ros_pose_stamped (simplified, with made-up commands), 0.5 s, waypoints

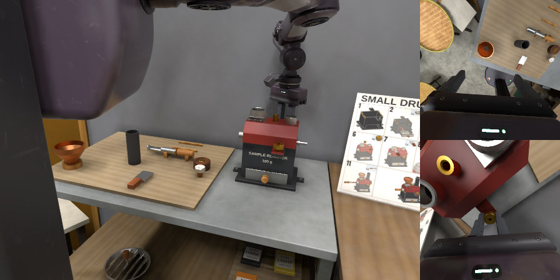R 588 -446 150, 0 0 -100, 75 66 0, 24. L 462 211 353, 0 0 -100, 0 -100 0, 110. Base. Camera -337 -254 439, 93 5 -36, 6 -100 2
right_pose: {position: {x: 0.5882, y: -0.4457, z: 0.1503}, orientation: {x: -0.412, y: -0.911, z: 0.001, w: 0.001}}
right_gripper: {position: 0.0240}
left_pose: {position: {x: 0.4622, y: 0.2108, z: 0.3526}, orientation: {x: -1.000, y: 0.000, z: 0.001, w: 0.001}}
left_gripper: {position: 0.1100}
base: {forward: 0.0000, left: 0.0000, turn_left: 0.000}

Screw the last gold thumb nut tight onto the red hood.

right_pose: {position: {x: 0.5874, y: -0.4450, z: 0.1496}, orientation: {x: -0.257, y: -0.967, z: 0.000, w: 0.002}}
right_gripper: {position: 0.0390}
left_pose: {position: {x: 0.4624, y: 0.2108, z: 0.3523}, orientation: {x: -1.000, y: 0.000, z: 0.002, w: 0.000}}
base: {forward: 0.0001, left: 0.0005, turn_left: 0.000}
